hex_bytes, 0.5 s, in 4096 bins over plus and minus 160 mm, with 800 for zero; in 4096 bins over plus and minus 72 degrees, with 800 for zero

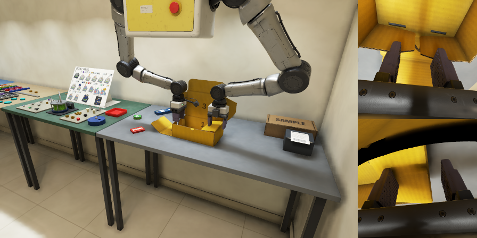R 204 413 975, 0 100 0, 88 0 -47, 66. L 5 420 1080, 0 100 0, -47 0 -88, 47. Base. Camera 503, 1 37 93, 100 -2 0

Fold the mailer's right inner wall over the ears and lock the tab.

8017B49277F58008007B58008008008008008007DE800800800
